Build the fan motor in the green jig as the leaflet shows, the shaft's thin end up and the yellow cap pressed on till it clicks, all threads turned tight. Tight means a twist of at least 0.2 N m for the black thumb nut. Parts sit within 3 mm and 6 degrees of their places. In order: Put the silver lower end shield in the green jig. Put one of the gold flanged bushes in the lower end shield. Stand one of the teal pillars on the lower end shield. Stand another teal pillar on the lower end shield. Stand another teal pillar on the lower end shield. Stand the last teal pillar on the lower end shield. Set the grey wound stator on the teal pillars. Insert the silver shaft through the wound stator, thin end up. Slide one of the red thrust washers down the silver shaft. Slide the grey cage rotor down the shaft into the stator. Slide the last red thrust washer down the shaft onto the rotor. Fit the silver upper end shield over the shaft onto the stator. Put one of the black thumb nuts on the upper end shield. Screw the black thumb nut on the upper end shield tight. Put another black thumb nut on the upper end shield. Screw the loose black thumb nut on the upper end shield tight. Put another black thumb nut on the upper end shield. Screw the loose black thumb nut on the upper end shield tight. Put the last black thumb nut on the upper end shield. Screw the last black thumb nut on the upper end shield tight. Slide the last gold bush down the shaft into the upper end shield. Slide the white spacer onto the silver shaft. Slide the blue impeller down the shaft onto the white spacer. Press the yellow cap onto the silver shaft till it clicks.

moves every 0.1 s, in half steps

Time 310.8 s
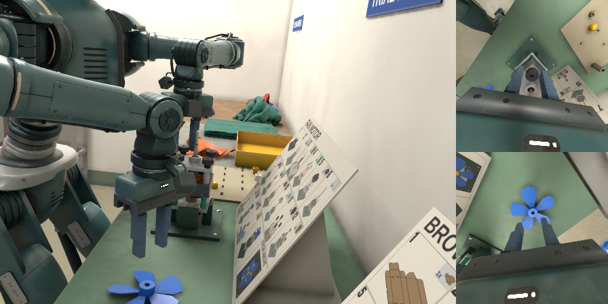C516 R477591395500600501440501420036e420519348 L480571474499600501580500560034e502515546

L500500500500382500500
L500500500500380500500
L500500500500382498500e500492500
L500500500500382498500
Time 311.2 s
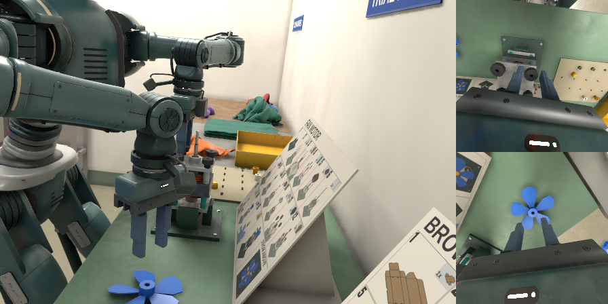C516 R477591395500600501440501420036e420519348 L480571474499600501517499599034e502514546

L500500500500382500500
L500498500500382500500
L500500500500390500466
L500500500500430498500e500492500
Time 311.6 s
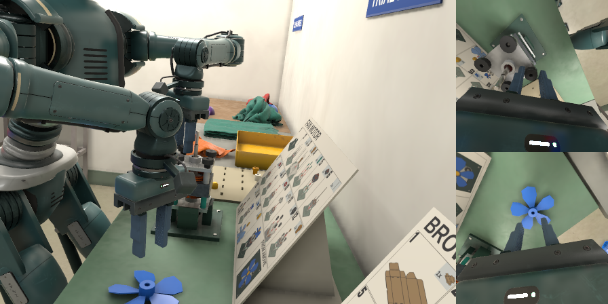C516 R477591395500600501440501420036e420519348 L480571474499600500432499574026e502513546

L500500500500472500500
L499500504500496500500
L500500502500508500500
L500500502502550500500
